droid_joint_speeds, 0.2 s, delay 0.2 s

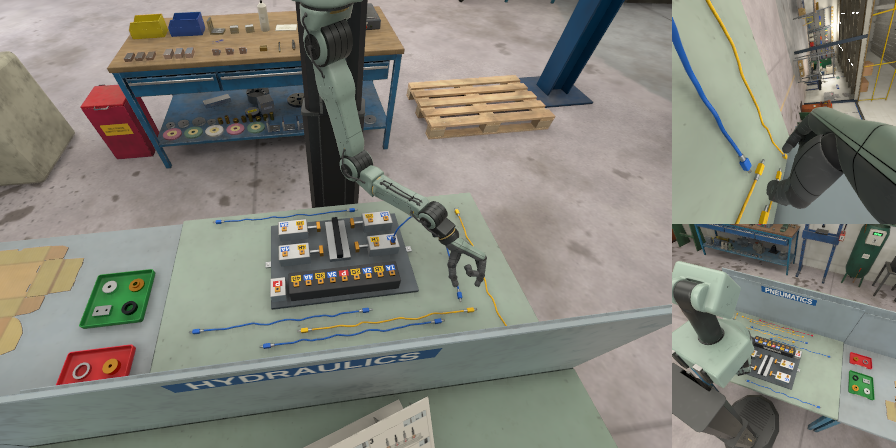R joints -46 15 83 7 -44 -64, 550 481 87, 67 6 -74, -5 100 3, 33, tips 19 20 148, 19 92 150, 8 52 89, -14 48 79. Torso joints 744. Base. Camera 1070 81 1033, -62 -4 -79, -5 100 -1

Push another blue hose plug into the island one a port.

[-0.07, -0.02, -0.39, -0.30, 0.48, 0.35, 0.79, 0.000, 0.035, 0.000, 0.000, -0.034, 0.000, 0.000, 0.000, 0.000, 0.000, 0.000, 0.000, 0.000, 0.000, 0.000, 0.00]
